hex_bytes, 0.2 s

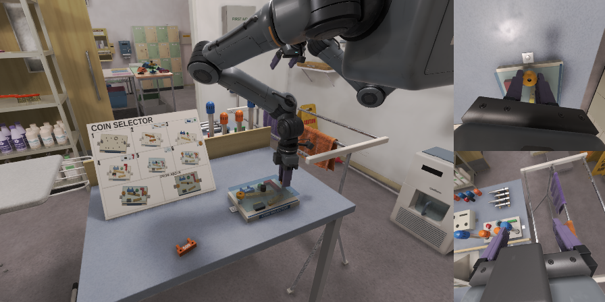R 260 128 1164, -27 72 64, 92 0 39, 94. L 204 485 720, 0 100 0, 12 0 -99, 28. Base. Camera 547, -1 45 90, 100 2 0

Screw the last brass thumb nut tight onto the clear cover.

8008008008008008000007FC7FD8028007FED2FFFF800800800
